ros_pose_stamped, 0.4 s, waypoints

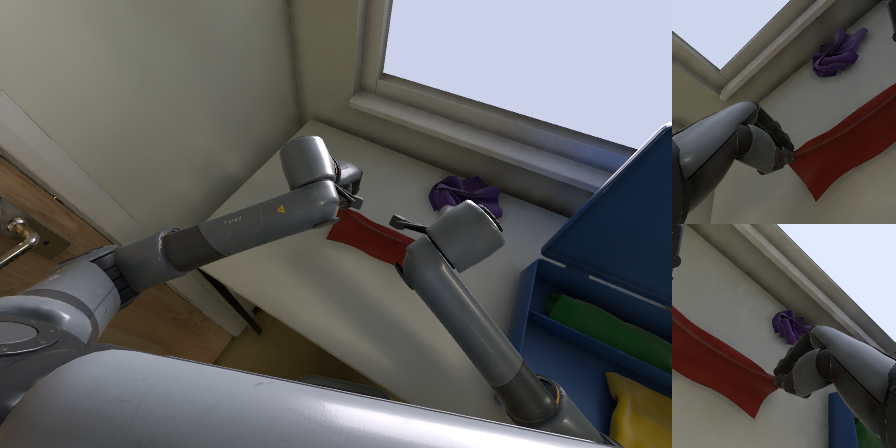R 443 -138 888, 0 1 -100, 94 -35 -1, 0, tips 16 38 124, 24 51 125, 6 51 125, -13 47 121. L 517 60 889, -1 0 -100, -94 35 1, 0, tips 17 -39 123, 24 -51 124, 6 -49 124, -13 -48 121. Base. Head 10 56. Camera 120 12 1395, 55 10 -83, 17 -99 0
right_pose: {position: {x: 0.4431, y: -0.1383, z: 0.8882}, orientation: {x: -0.821, y: -0.571, z: 0.000, w: 0.003}}
right_gripper: {position: 0.0000}
right_thumb: {thumb_x: 0.0158, thumb_y: 0.0382, thumb_z: 0.1237}
right_index: {index_x: 0.0238, index_y: 0.0509, index_z: 0.1251}
right_middle: {middle_x: 0.0056, middle_y: 0.0506, middle_z: 0.1247}
right_ring: {ring_x: -0.0126, ring_y: 0.0471, ring_z: 0.1212}
left_pose: {position: {x: 0.5165, y: 0.0602, z: 0.8890}, orientation: {x: 0.572, y: -0.821, z: -0.005, w: 0.004}}
left_gripper: {position: 0.0000}
left_thumb: {thumb_x: 0.0169, thumb_y: -0.0388, thumb_z: 0.1233}
left_index: {index_x: 0.0239, index_y: -0.0514, index_z: 0.1244}
left_middle: {middle_x: 0.0056, middle_y: -0.0491, middle_z: 0.1244}
left_ring: {ring_x: -0.0126, ring_y: -0.0476, ring_z: 0.1210}
base: {forward: 0.0000, left: 0.0000, turn_left: 0.000}
head: {pan: 0.173, tilt: 0.978}

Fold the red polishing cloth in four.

right_pose: {position: {x: 0.4596, y: -0.1456, z: 0.8732}, orientation: {x: -0.820, y: -0.572, z: 0.006, w: 0.015}}
right_thumb: {thumb_x: 0.0203, thumb_y: 0.0653, thumb_z: 0.1114}
right_index: {index_x: 0.0227, index_y: 0.0340, index_z: 0.1178}
right_middle: {middle_x: 0.0056, middle_y: 0.0435, middle_z: 0.1201}
right_ring: {ring_x: -0.0131, ring_y: 0.0470, ring_z: 0.1213}
left_pose: {position: {x: 0.5330, y: 0.0529, z: 0.8740}, orientation: {x: 0.572, y: -0.820, z: 0.004, w: -0.004}}
left_thumb: {thumb_x: 0.0201, thumb_y: -0.0643, thumb_z: 0.1118}
left_index: {index_x: 0.0228, index_y: -0.0370, index_z: 0.1177}
left_middle: {middle_x: 0.0056, middle_y: -0.0413, middle_z: 0.1201}
left_ring: {ring_x: -0.0130, ring_y: -0.0477, ring_z: 0.1210}
head: {pan: 0.165, tilt: 0.982}
